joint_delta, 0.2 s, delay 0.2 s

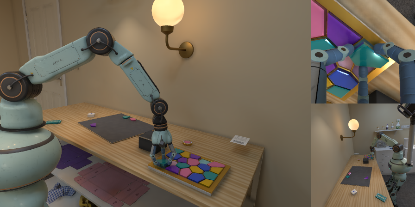R joints 51 53 88 -3 29 -144, 345 -479 41, 1 -14 -99, -9 99 -14, 41, tips 0 -26 146, 24 15 146, -26 15 146. Torso joints 321. Base. Camera -322 -902 493, 79 57 -23, 59 -81 2

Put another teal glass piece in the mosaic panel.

R498499508489488512507t500496500i504502500m496503500
